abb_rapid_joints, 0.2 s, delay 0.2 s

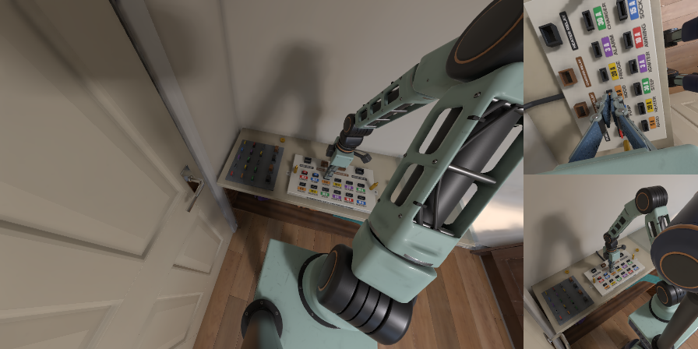R joints 14 37 15 116 -18 29 -77, 466 -9 57, 1 0 -100, -100 -2 -1, 3. Torso joints 440. Base. Camera -16 155 702, 52 15 -84, 28 -96 0
MoveAbsJ [13.8,36.6,15.1,115.7,-18.3,29.5,-76.8], vmax, fine, tool0;
g_MoveTo 3.3;
Set_torso [439.7];
Set_base [0.0,0.0,0.0];

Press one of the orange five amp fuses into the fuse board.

MoveAbsJ [14.2,37.7,15.3,115.3,-18.4,29.4,-77.4], vmax, fine, tool0;
g_MoveTo 0.0;
Set_torso [438.6];
Set_base [0.0,-0.1,0.0];
